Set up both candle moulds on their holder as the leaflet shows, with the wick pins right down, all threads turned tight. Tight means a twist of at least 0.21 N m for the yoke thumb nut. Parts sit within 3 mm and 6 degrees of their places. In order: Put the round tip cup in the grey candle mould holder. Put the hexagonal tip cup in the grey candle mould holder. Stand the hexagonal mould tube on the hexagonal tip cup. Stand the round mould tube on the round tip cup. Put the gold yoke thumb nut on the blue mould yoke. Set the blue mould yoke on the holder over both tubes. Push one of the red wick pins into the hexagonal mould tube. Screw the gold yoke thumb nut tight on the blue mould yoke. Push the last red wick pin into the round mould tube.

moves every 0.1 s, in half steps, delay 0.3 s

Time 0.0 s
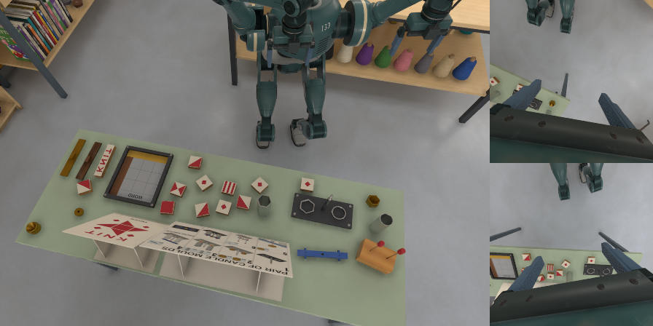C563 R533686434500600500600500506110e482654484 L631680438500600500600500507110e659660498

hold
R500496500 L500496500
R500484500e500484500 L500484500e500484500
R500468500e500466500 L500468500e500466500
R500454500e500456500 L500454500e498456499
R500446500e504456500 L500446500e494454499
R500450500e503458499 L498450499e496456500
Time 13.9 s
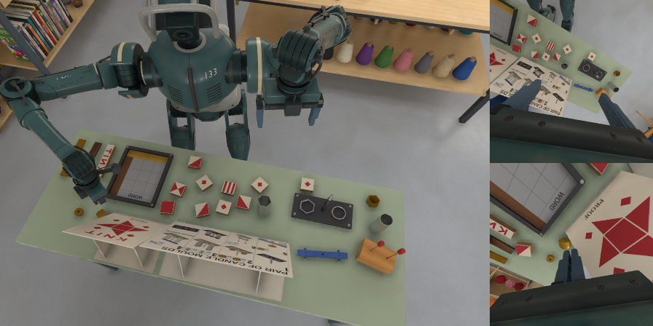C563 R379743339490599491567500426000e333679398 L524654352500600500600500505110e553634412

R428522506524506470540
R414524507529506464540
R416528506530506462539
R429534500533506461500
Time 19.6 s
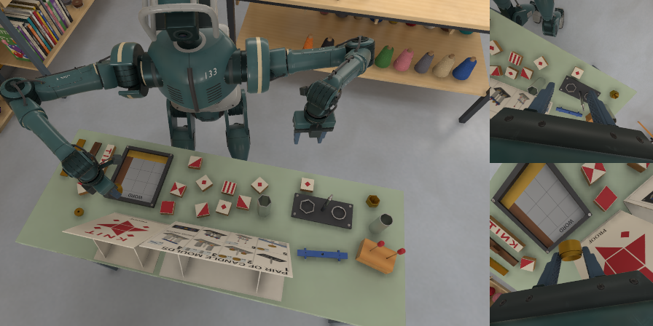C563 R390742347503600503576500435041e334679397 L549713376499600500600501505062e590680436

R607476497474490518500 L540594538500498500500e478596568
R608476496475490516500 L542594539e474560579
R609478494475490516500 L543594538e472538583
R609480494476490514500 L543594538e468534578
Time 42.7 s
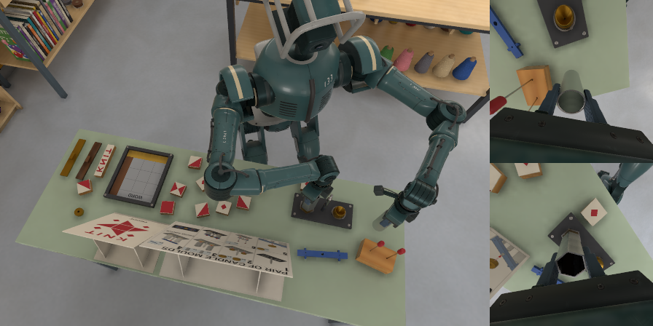C563 R556753344500600499568501573043e483688331 L616752325500600500568500573043e654699389

hold
hold
hold
hold
hold
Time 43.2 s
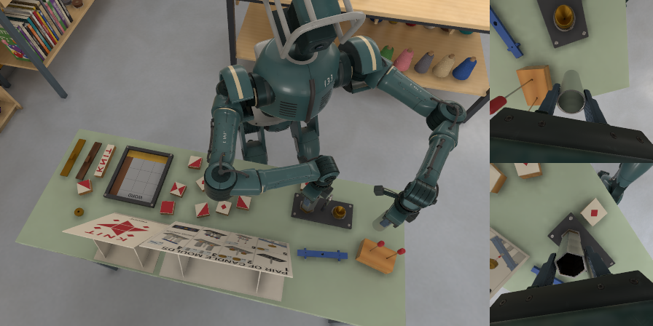C563 R556753344500600500568501573058e483688331 L616751325500600500568500573043e654699389

R500484500
R500458500
R494440499
R484438496
R459450487 L479490509
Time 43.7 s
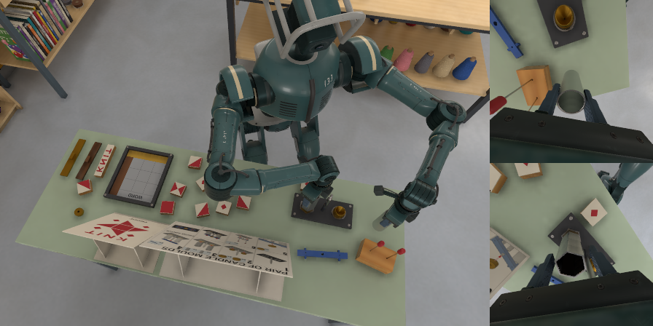C563 R556752344499600500568501573065e483688331 L616751325500600500568500573043e654699389

R427468475 L441472524
R405490470e396500522 L411464537498500499500
R400512470e395512529 L401472543
R406534471500500500500e406522533 L402488544
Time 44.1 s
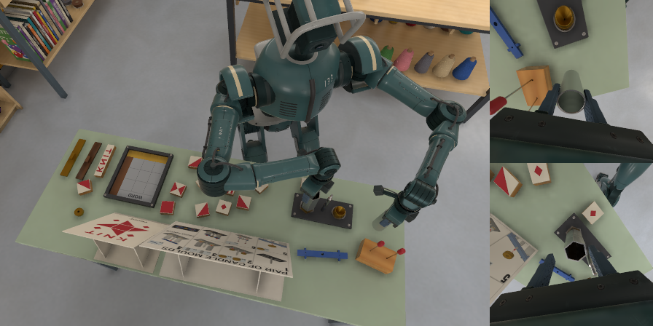C563 R552740343500600499568501573065e478682332 L614751325500600500568500573043e654698389

R414554473e417530534 L399500542
R418566475e422534537 L420512533
R421570474e430532539 L461522517
R438554479 L493522505
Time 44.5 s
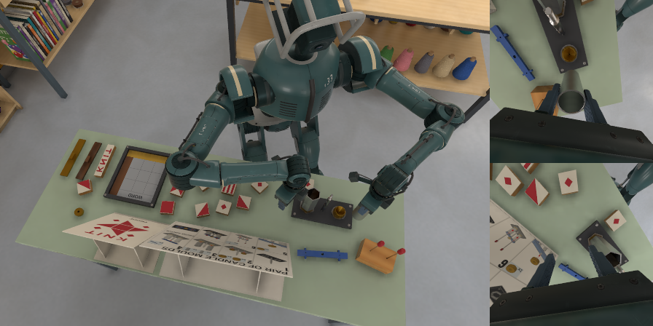C563 R531741337500600500568500573065e456685338 L595745334500600499568500573043e650697385

R469526490500500500500 L502512501
hold
hold
hold
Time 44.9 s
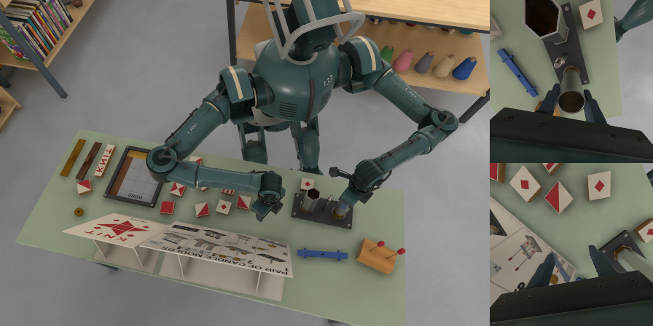C563 R515755332500600500568500573065e442691346 L584749338500600500568500573043e646699381

hold
L500508500
L501518498
L501522498
L500518500
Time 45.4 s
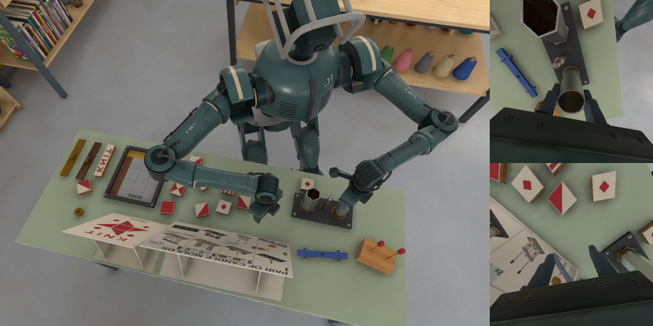C563 R514755331500600500568500573065e441691347 L584749338500600500568500573043e646699381

hold
L500502500
hold
hold
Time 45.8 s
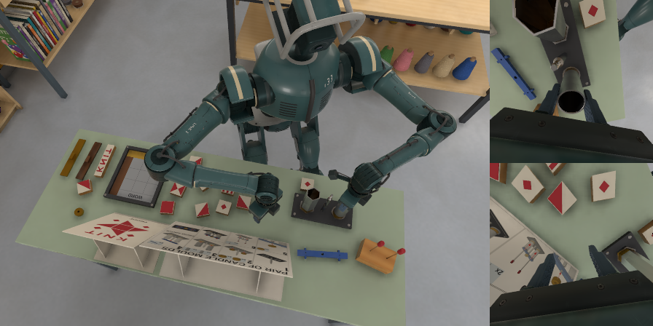C563 R514755331500600500568500573065e441691347 L584753338500600500568500573043e646701382

L500502500500500500522
hold
hold
hold
hold
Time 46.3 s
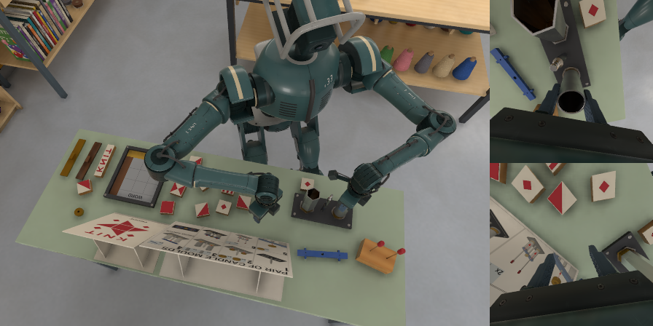C563 R514755331500600500568500573065e441691347 L584754338500600500568500573047e646701382

hold
L500484500
L500456500e499472497
L507438499e503460499
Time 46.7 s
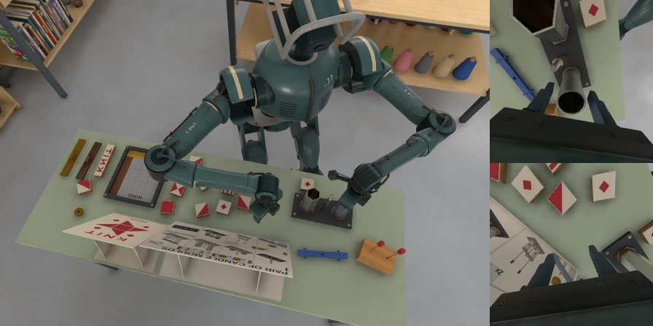C563 R514755331500600500568500573065e441691347 L584754338500600500568500573065e646701382

L520434497
L547444494
L579456489
L602476486
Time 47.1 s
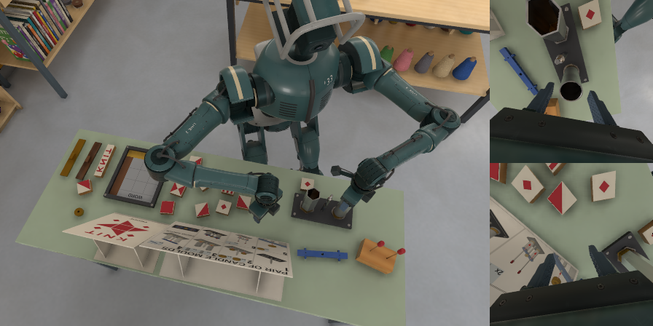C563 R514756331500600500568500573065e441691347 L585744338500600500568500573065e646696382

L610494483
L586504488
L543504496
L510502499
